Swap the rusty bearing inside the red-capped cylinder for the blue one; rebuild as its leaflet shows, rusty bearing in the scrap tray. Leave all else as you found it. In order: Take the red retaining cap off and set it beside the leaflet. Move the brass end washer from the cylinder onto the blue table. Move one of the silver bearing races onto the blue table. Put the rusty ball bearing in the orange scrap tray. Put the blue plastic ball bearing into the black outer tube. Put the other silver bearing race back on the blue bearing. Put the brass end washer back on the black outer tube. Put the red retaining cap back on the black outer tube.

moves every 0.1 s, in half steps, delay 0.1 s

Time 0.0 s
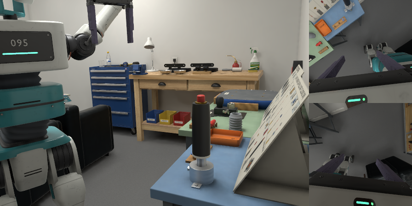C513 R368504344500600500422500438128e300454372 L461495473500600500422500438128e462443547

hold
B503500504
B510500514
B520500528
R506502497 B530501542
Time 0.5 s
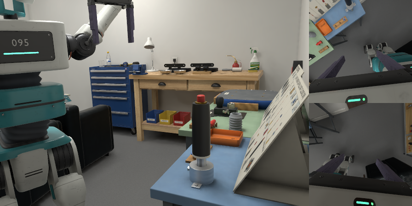C513 R373504342500600500424500435128e303454370 L462495474500600500424500435128e462443547

L504502499 B538502554
B544503562
B548503568
R502500500 B551503572
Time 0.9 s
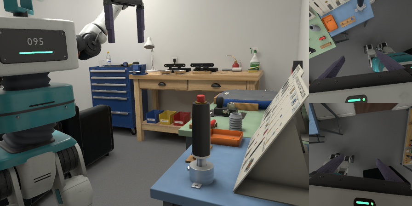C513 R408504333500600500436500423128e332454350 L474495477500600500436500423128e461443549

B551503573
R502500502 B549504571
B546503565
B540502557
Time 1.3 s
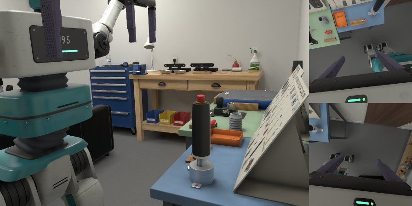C513 R456504329500600500454500411128e377454329 L488495485500600500454500411128e459443552

R498500499 B533502547
B524501535
R496498501 B515500522
hold
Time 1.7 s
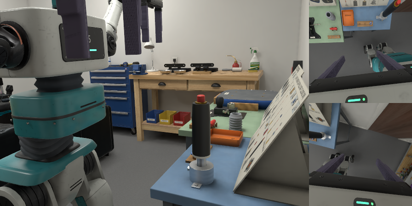C513 R484504332499600500466500406128e410454321 L495496491500600500466500406128e457443554

R494498498 L497498497
hold
R500500500 L500500500
hold
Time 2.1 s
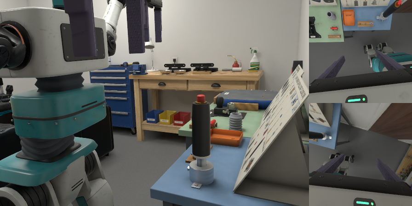C513 R484504332500600500467500406128e412454321 L495495491500600500467500406128e457443554

hold
hold
hold
L502500501498500499500
L504498500494498500500
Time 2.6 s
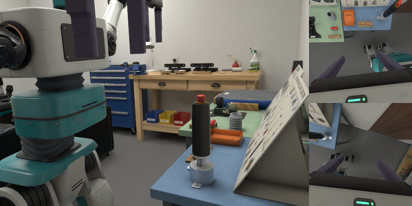C513 R484504332500600500467500406128e412454320 L495495491500600500467500406128e457443554

L508498501489494500500
L514498501485492501500e496522520
L521498502478490500500e496530526
L525496501474490501500e500542534
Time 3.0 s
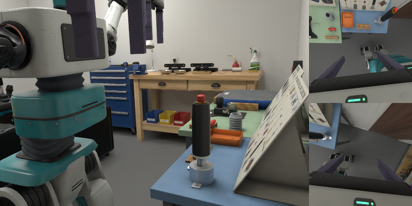C513 R484504332500600500467500406128e412454320 L497495491500599490471490405128e457446557

L528496500470488499500e503552536
L532496500468488500500e504560538
L535498499464488503500e511568537
L541500494459488506500e517576534
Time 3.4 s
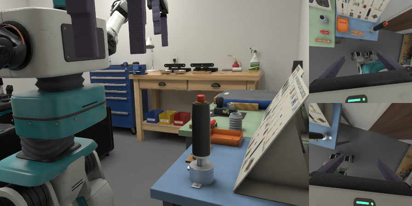C513 R484504332500600500467500406128e412454320 L504494491501594467480467408128e457458565

L544502487458488507500e523582530
L547502480458492507500e534588524
L548504471458494509500e542588514
L548506461459496512500e550590504
